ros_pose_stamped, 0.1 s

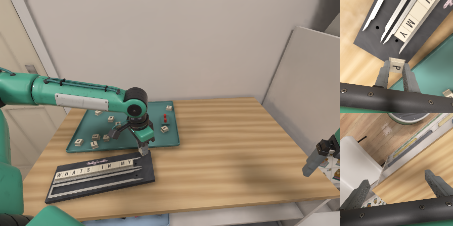R 454 -211 230, 0 0 -100, 0 100 0, 110. L 459 301 73, 1 0 -100, 47 88 0, 25. Base. Head 25 38. Camera 133 37 555, 72 33 -61, 42 -91 0
right_pose: {position: {x: 0.4542, y: -0.2114, z: 0.2304}, orientation: {x: 0.000, y: -1.000, z: 0.000, w: 0.001}}
right_gripper: {position: 0.1100}
left_pose: {position: {x: 0.4595, y: 0.3010, z: 0.0728}, orientation: {x: 0.243, y: 0.970, z: 0.001, w: 0.003}}
left_gripper: {position: 0.0247}
base: {forward: 0.0000, left: 0.0000, turn_left: 0.000}
head: {pan: 0.435, tilt: 0.655}

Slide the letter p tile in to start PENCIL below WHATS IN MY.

right_pose: {position: {x: 0.4540, y: -0.2114, z: 0.2307}, orientation: {x: 0.000, y: -1.000, z: 0.000, w: 0.001}}
left_pose: {position: {x: 0.4176, y: 0.2674, z: 0.0688}, orientation: {x: 0.392, y: 0.920, z: 0.000, w: 0.002}}
left_gripper: {position: 0.0000}
head: {pan: 0.433, tilt: 0.655}
